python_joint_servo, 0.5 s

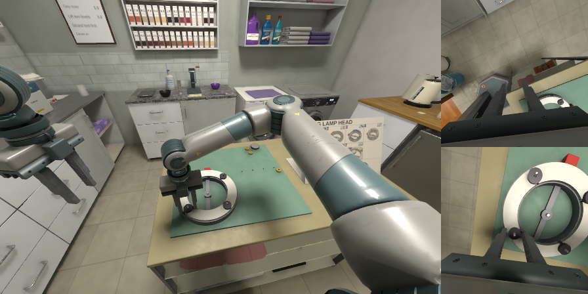R joints 96 14 -103 114 -89 78 99, 477 19 897, 0 0 -100, 0 -100 0, 43. L joints 116 55 -95 123 -69 95 -41, 471 273 1090, 0 0 -100, 94 -34 0, 44. Torso joints 676. Base. Camera 140 -21 1416, 78 -21 -60, -26 -97 0
right.servo_j([1.677, 0.243, -1.789, 1.986, -1.557, 1.354, 1.732])
right.gripper.move(0.043)
left.servo_j([2.026, 0.961, -1.664, 2.154, -1.204, 1.661, -0.718])
left.gripper.move(0.044)
torso.move(0.676)
base.move(0.000, 0.000, 0.000)

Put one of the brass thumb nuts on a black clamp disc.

right.servo_j([1.724, 0.279, -1.760, 1.980, -1.496, 1.380, 1.683])
right.gripper.move(0.044)
left.servo_j([2.026, 0.960, -1.664, 2.155, -1.205, 1.661, -0.717])
